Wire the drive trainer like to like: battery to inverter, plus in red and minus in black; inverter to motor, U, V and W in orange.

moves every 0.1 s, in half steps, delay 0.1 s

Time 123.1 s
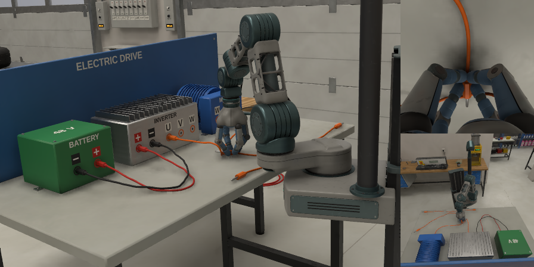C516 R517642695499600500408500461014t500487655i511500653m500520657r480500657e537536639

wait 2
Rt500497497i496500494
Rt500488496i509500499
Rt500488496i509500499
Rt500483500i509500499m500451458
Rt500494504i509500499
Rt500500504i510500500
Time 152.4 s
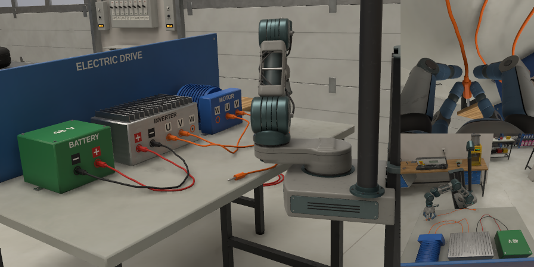C516 R561612765495594533425475561025t500475654i527500650m500519657r480500657e552542674

R454508487501464490500e482498484
R454510487501464490500e483500488
R456512487499464489500e482502490
R454514485496464486500
R452514486494466485500
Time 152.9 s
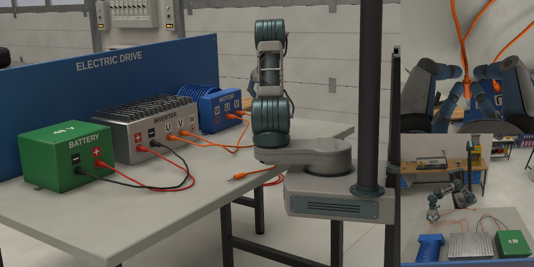C516 R550615762493595531407483533025t500475654i527500650m500519657r480500657e548542671

R452518486491468482500
R452522486490470480500
R448526485489472477500
R446530484489474477500
R441540482489478477500
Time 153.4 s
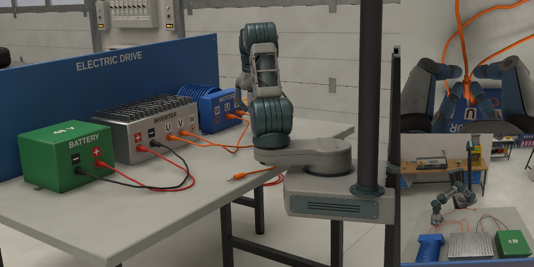C516 R537620758502597523400501507025t500475654i527500650m500519657r480500657e541544672

R437548481490482480500
R446544484494490487500
R465534491
R485520495501500498500
hold
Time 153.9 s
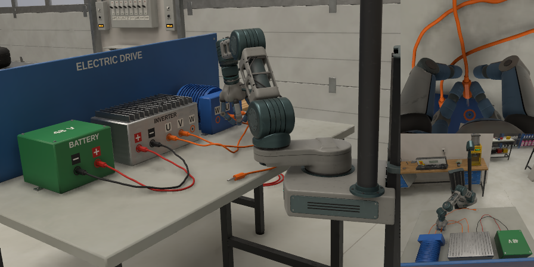C516 R525631754512598518401513496025t500475654i527500650m500519657r480500657e531549674

R498500499
hold
hold
R488498511502502501500
R477498520
R473500523
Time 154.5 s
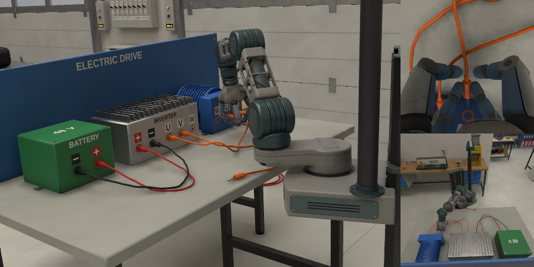C516 R524631754512598518401513496025t500475654i527500650m500519657r480500657e530549675

R479500518499502502500
R485500514
R485498514
R485500512
R486500510
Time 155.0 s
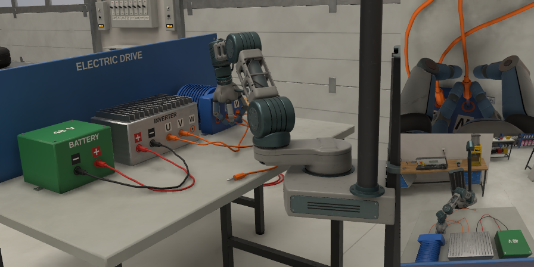C516 R518631759512598518401512497025t500475654i527500650m500519657r480500657e527552679

R492500506
R497500503
hold
hold
R499502502508496507500
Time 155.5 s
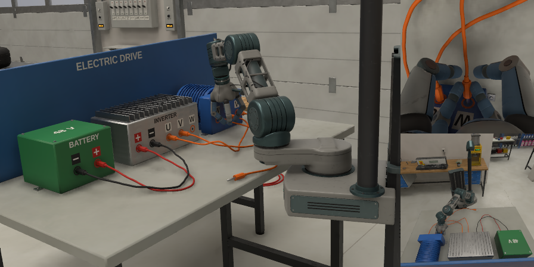C516 R516631760511598518401512497025t500475654i527500650m500519657r480500657e527553681

R499502502516494516500e523492461
R497502501522494522500
R496502505523494525500
R494502506523492525500
R489500509522492524500
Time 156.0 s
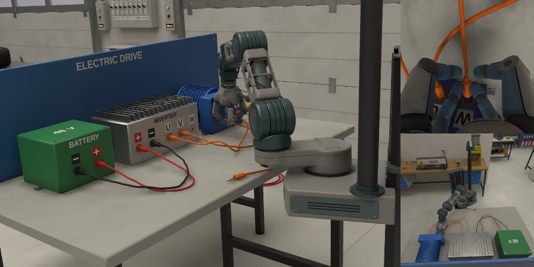C516 R516632761496595532400498494025t500475654i527500650m500518657r480500657e532550673

R483498513519494519500
R480498516515494513500
R480498516
R473498523
R468498527
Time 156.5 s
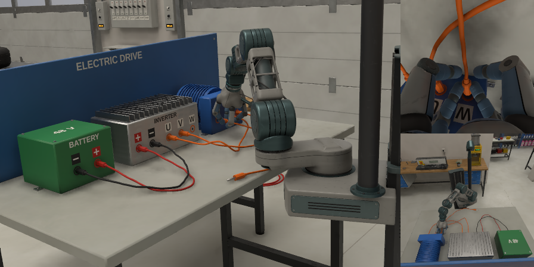C516 R515632762484590541401488490025t500475654i527500650m500518656r480500657e537549669

R465498528t500501500i504500501
R481504519
hold
Rt500500501
hold
Ri500500501
R489502509
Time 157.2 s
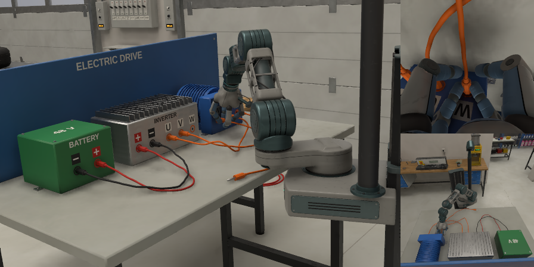C516 R512632764484589542401487489024t500475655i531500651m500518656r479500658e536550671

R499502502502498501500
R503502497
R503500497
R503500497
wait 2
Rm500473483r530500483
Rm500499500r500500499
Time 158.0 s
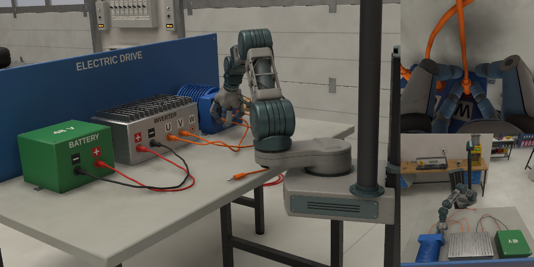C516 R513632764483589543402486489024t500475655i531500652m500518656r479500658e536549670

R503498499m500501500r499500500
R503496499i497500500
R504486495i495500499
R509470484i492500499
R515454463498500499500i492500499r502500499
